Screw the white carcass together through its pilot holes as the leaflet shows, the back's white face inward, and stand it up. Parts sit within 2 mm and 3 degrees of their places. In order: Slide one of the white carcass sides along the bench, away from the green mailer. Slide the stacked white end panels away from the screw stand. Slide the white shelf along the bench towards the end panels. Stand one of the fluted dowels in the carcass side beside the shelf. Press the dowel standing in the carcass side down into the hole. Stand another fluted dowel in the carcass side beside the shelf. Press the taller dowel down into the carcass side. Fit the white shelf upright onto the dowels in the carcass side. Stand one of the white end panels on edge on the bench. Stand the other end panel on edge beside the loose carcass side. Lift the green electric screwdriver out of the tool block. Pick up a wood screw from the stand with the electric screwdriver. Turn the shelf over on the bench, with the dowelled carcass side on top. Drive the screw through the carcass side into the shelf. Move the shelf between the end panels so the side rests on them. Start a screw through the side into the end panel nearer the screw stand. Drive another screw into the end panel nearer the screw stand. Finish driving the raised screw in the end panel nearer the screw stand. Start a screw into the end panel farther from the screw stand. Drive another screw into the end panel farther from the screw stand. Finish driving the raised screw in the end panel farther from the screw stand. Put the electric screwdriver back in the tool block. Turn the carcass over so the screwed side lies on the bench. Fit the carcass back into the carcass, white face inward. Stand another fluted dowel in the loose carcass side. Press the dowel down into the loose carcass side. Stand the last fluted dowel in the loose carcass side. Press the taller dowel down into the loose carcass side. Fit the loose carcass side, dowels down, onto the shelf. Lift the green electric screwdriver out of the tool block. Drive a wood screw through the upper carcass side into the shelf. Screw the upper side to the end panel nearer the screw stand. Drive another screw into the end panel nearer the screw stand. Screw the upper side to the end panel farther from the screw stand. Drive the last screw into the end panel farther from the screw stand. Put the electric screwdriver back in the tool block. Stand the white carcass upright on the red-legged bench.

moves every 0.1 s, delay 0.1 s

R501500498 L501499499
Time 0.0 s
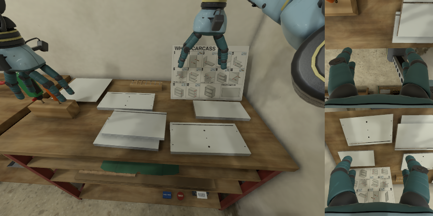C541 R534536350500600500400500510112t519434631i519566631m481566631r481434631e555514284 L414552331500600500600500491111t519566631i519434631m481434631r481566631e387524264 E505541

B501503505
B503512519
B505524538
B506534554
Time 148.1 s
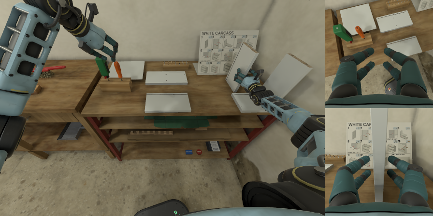C548 R625602416498499600600499502039t519473631i519527631m481528631r481473631e609575291 L452552370516579559596500473019t519518631i519482631m481482631r481518631e415555283 E484548

R500499476m500515500 L491466492
R499498468r500489500 L488457490
R496498463499499500500 L487450489
R490497461498497500500 L486449489
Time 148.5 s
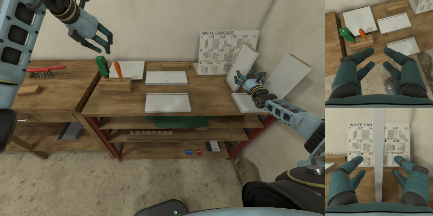C548 R625603410499499600600499501068t519458631i519542631m481542631r481458632e614573286 L449543369517579559596500473019t519518631i519482631m481482631r481518631e415549283 E484548

R477497467497493501500 L488454490
R463497476495489502500 L489461491
R447497488492484503500 L491470493
R434498497489481503500 L493477494
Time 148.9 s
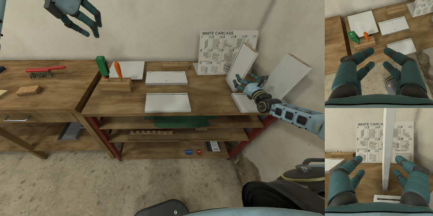C548 R618602401492502600600500508070t519457631i519543631m481543631r481457631e620565279 L445529366517579558596500473019t519518631i519482631m481482631r481518631e416539282 E484548

R424500503486480502500
R419503507484481501500
R417506508483485499500 L499497498
R417509509482488497500
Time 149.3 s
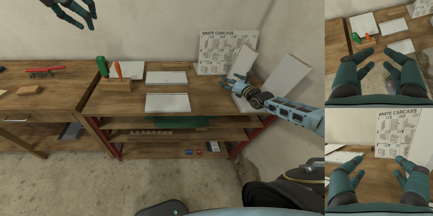C548 R595603402471516594596506528070t519457631i519543631m481543631r481457631e620563279 L444524365517579559596500473019t519518631i519482631m481482631r481518631e418535282 E484548

R416511509481493495500
R415512508480496494500e476519532
R414513508479500493500e468525536
R415513508479503492500e459526541
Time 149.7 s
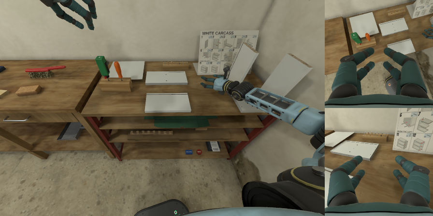C548 R569608406466536587594508534070t519457631i519543631m481543631r481457631e615569286 L444524365516579559596500473019t519518631i519482631m481482631r481518631e418534281 E484548

R416513509479507491500e448527545
R418513509479509491500e437523548
R420512509480512492500e428517548
R424511509480513492500
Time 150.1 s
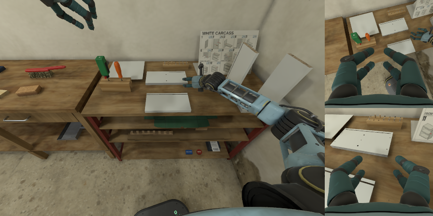C548 R544613409475558578596507526070t519457631i519543631m481543631r481457631e601577299 L444524365516579559596500473019t519518631i519482631m481482631r481518631e418535281 E484548

R431509507482514492500
R439507506484513493500
R449505504487512494500
R459504503489510496500
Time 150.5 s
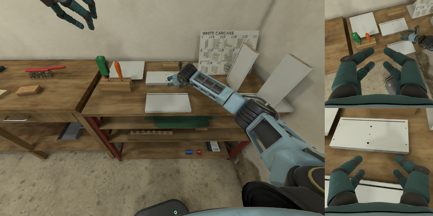C548 R523617412490573567599503511070t519457631i519543631m481543631r481457631e578579312 L445524365516579559596500473019t519518631i519482631m481482631r481518631e418535281 E484548

R470503502492508497500
R478502501494506498500
hold
R494500499
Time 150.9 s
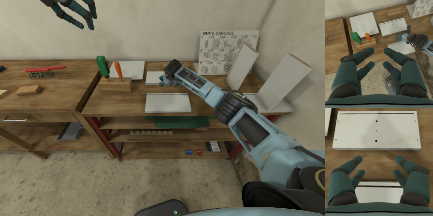C548 R513618413498579561600500502070t519457631i519543631m481543631r481457631e561575317 L445524365516579559596500473019t519518631i519482631m481482631r481518631e418535281 E484548

hold
hold
hold
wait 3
R501500498
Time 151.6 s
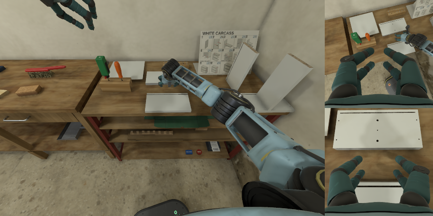C548 R512618413499580560600500501070t519457631i519543631m481543631r481457631e558574317 L445524365517579559596500473019t519518631i519482631m481482631r481518631e418535281 E484548

hold
hold
R501499499
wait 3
R500504497
R500509496
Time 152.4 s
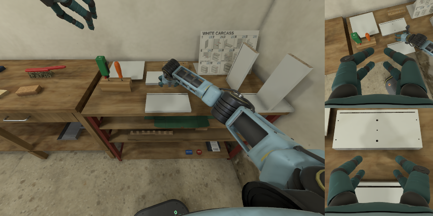C548 R513619413499580560600500501070t519457631i519543631m481543631r481457631e558574317 L445524365517579559596500473019t519518631i519482631m481482631r481518631e418535281 E484548

R501515495500501499500
R501518495
R501519495
R500519496
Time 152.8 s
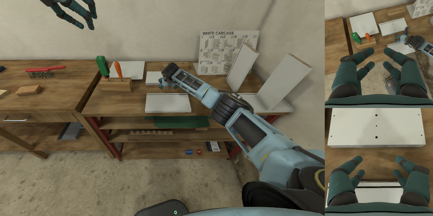C548 R513623412500580560600499500070t519457631i519543631m481543631r481457631e558576317 L445524365517579559596500473019t519518631i519482631m481482631r481518631e418535281 E484548

R501516496
R501511497
R501506493
R501503488
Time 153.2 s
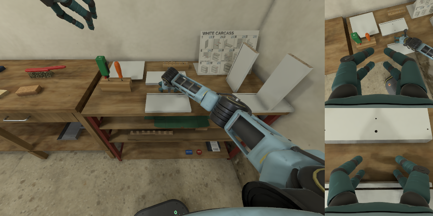C548 R513628412500580560600499500070t519457631i519543631m481543631r481457631e557578316 L445524365517579559596500473019t519518631i519482631m481482631r481518631e418535281 E484548

R500501480
R500500474
R501499471
R501500470
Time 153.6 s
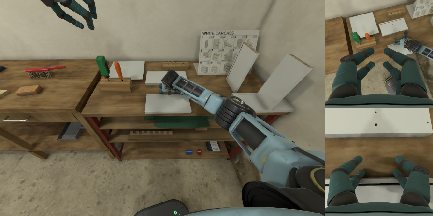C548 R513629406500580560600499500070t519457631i519543631m481543631r481457631e562580315 L445524365517579559596500473019t519518631i519482631m481482631r481518631e418535281 E484548

R500499473
R500500477500500500500
R500500482
R500500487
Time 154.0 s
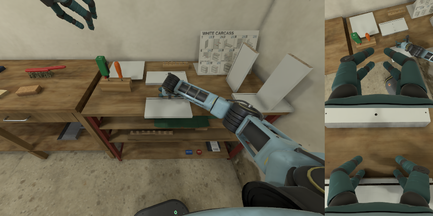C548 R513629399500580561600499500070t519457631i519543631m481543631r481457631e569582313 L445524365517579559596500473019t519518631i519482631m481482631r481518631e418535281 E484548

R500499491
Rr500499499
hold
hold
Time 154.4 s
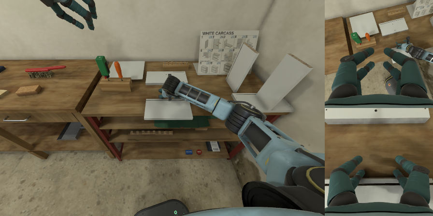C548 R513629396500580560600500500070t519457631i519543631m481543631r481457631e571583312 L445524365517579559596500473019t519518631i519482631m481482631r481518631e418535281 E484548

hold
R500496500
R500492502
R500487503r500500501
R499483504500499501500
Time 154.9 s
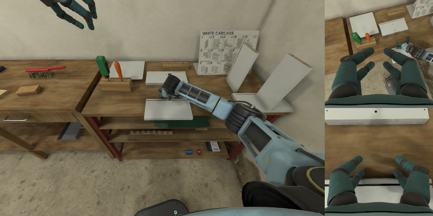C548 R513628396500580560600499500070t519457631i519543631m481543631r481456630e571583312 L445524365517579559596500473019t519518631i519482631m481482631r481518631e418535281 E484548

R500482503
R500482501
R500484500
R500486499
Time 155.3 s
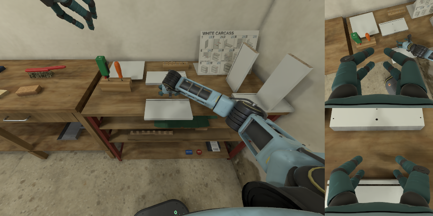C548 R513623398499580560600500501070t519457631i519543631m481543631r481457631e571581313 L445524365517579559596500473019t519518631i519482631m481482631r481518631e418535281 E484548

hold
R500495499
hold
hold
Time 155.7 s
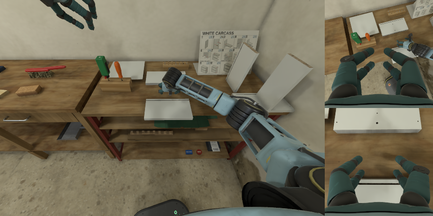C548 R513620398499580560600500501070t519457631i519543631m481543631r481457631e571580314 L445524365517579559596500473019t519518631i519482631m481482631r481518631e418535281 E484548

hold
R499498492502497503500t500511500i500488500m500488500r500511500
R498497485505494508500i500487500
R498495474508489514500t500511500i500488500m500488500r500511500e539514481
R497493465510485520500r500511500
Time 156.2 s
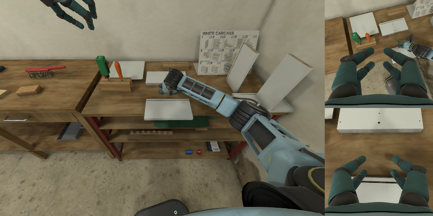C548 R512619395494578562600504505052t519466631i519534631m481534631r481465632e574580313 L445524365517579559596500473019t519518631i519482631m481482631r481518631e418535281 E484548

R496491454512480525500t500505500i500495500m500495500r500505500
R494490447513477530500t500505500i500495500m500495500r500506500
R492489441512475534500t500510497i500485497m500485496r500514496
R491489438510474537500t500502500i500497500m500497500r500503500
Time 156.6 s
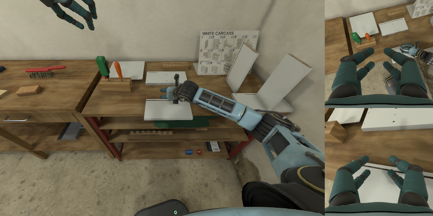C548 R510617383462564567592528526039t519473631i519528631m481528631r481472632e591585303 L445524365517579559596500473019t519518631i519482631m481482631r481518631e418535281 E484548

R490489436508473540500
R489490436505474541500t500497501i500505501
R490491436502475543500r500497500
R491493437498478543500
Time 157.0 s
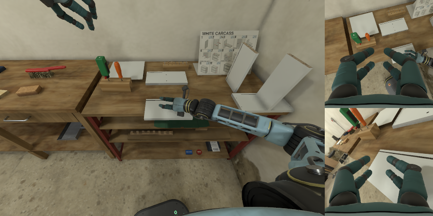C548 R505614363424534555564557552035t519474631i519525631m481525631r481475631e607582290 L445524365517579559596500473019t519518631i519482631m481482631r481518631e418535282 E484548

R493496438493481543500
R493498439487484542500
R493502442482490541500
R494505448478497538500
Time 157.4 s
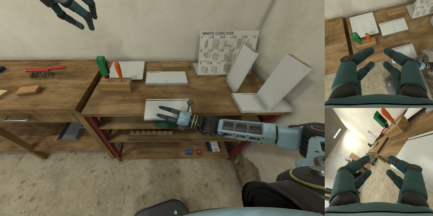C548 R502612344407499537521581555036t519474631i519526631m481525631r481474631e611577287 L445524365517579559596500473019t519518631i519482631m481482631r481518631e418535282 E484548

R497509458475507534500
R500512469474517528500e493536476
R504516481474526522500
R506518490476533516500
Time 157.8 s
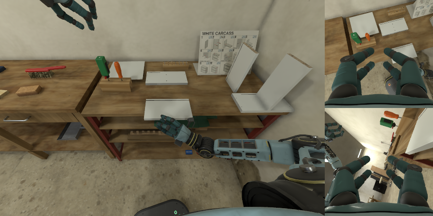C548 R501614332415477547492594532036t519474631i519526631m481525631r481474631e610585283 L445524365517579559596500473019t519518631i519482631m481482631r481518631e418535282 E484548

R509520499479539510500
R510520505481542506500
R511520510484543502500
R511519511486541499500
